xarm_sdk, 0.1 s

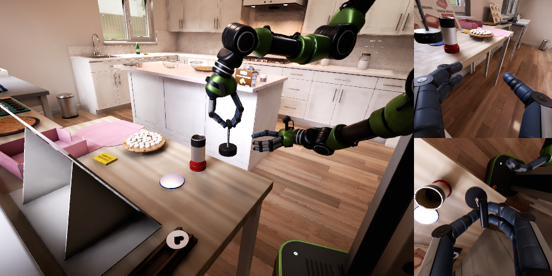R 517 123 180, -24 -8 -97, -92 -30 25, 9, tips 0 -12 145, 12 14 146, -12 14 146. L 428 -33 60, 96 16 -22, 16 -99 0, 68, tips 0 43 145, 12 -42 147, -12 -42 147. Base. Camera 412 746 417, 24 -87 -42, -96 -28 3
right.set_servo_cartesian([516.5, 123.4, 179.9, 165.4, -0.1, -71.8])
right.set_gripper_position(61)
right.move_thumb(0.0, -12.4, 144.8)
right.move_index(11.5, 13.8, 146.0)
right.move_middle(-11.5, 13.7, 146.2)
left.set_servo_cartesian([427.9, -33.1, 60.4, -179.2, -77.4, 8.7])
left.set_gripper_position(459)
left.move_thumb(0.0, 43.1, 145.5)
left.move_index(11.5, -41.9, 146.7)
left.move_middle(-11.5, -42.3, 146.9)
base.move(0.0, 0.0, 0.0)

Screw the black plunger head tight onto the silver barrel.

right.set_servo_cartesian([524.2, 128.7, 176.0, 164.9, -0.3, -71.8])
right.set_gripper_position(0)
right.move_thumb(0.0, 3.1, 138.1)
right.move_index(11.5, 1.9, 141.3)
right.move_middle(-11.5, 1.7, 141.5)
left.set_servo_cartesian([434.6, -28.6, 57.5, -180.3, -77.0, 9.7])
left.set_gripper_position(463)
left.move_thumb(0.0, 43.3, 145.5)
left.move_index(11.5, -42.2, 146.7)
base.move(2.0, 2.0, 0.1)
